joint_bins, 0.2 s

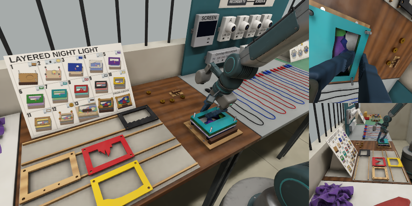R joints -3 3 138 13 21 65, 440 42 60, 32 10 -94, 90 27 34, 16. Torso joints 30. Base. Camera -65 399 503, 78 -21 -59, -22 -97 5

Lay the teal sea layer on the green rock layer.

128 130 129 130 125 126 1 128 128 128 128
